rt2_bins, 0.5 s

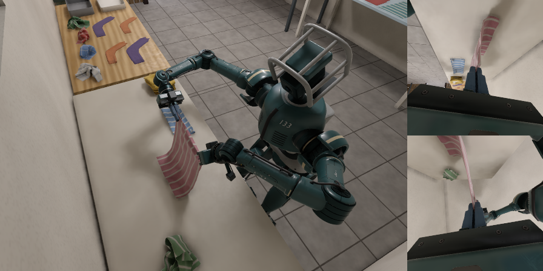R 460 -218 1110, 0 93 -38, -98 -8 -18, 2. L 455 20 1117, 17 -57 -80, 98 0 21, 2. Base. Camera 693 488 1879, -29 -57 -77, -90 44 1

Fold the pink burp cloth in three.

0 100 128 107 124 134 124 245 101 128 107 134 133 128 255 128 128 128
